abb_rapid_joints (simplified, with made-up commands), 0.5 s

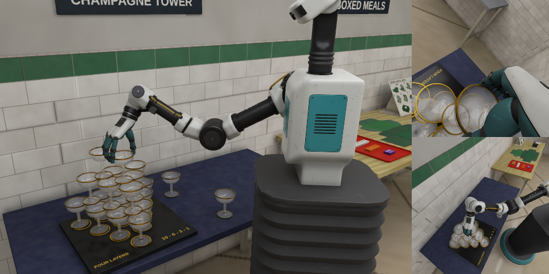R joints 53 5 70 34 -99 -46, 625 -184 333, 0 0 -100, 57 82 0, 81, tips 15 0 125, 21 96 126, 4 96 125, -12 92 122, -28 94 108. Torso joints 441. Base. Camera 211 980 825, 9 -94 -33, -100 -9 0
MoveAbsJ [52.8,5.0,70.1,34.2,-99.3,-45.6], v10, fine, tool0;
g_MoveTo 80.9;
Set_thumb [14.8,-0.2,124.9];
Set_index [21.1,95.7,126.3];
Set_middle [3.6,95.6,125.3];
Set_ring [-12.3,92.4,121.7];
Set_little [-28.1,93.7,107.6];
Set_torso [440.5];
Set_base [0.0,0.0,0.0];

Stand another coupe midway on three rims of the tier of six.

MoveAbsJ [52.8,5.0,70.1,34.2,-99.2,-45.5], v10, fine, tool0;
g_MoveTo 96.0;
Set_thumb [15.2,-13.3,122.2];
Set_index [20.9,105.2,124.2];
Set_middle [3.6,106.9,125.4];
Set_ring [-12.4,106.5,121.8];
Set_little [-28.0,103.9,102.5];
Set_base [0.1,0.1,0.0];
